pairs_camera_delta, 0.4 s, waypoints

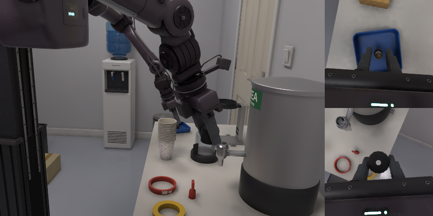R 109 63 642, 36 84 41, 42 25 -87, 40. L 77 62 1389, 36 89 29, 13 26 -96, 29. Base. Camera 475, 3 -96 -26

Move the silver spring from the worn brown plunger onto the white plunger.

R: position x=+0 y=+0 z=+0 rotation rx=+0.1 ry=+0.0 rz=+0.0 grip=-10 | L: position x=+0 y=+3 z=+0 rotation rx=+0.3 ry=+0.1 rz=-0.3 grip=-18 | base forward=+0 left=+0 turn_left=+0.0
